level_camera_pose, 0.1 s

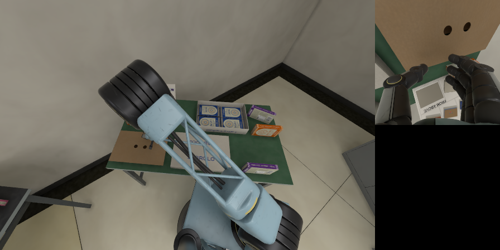R -244 901 500, -30 88 36, -91 -38 18, 45, tips 0 -35 176, 30 33 178, 0 33 178, -30 33 178. Base. Camera 1019, 0 83 55, 100 0 0
R439725375470588536409462518045t500500500i500500500m500500500r500500500 B500500500

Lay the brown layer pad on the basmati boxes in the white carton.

R430727372476594526405472516045r500501500
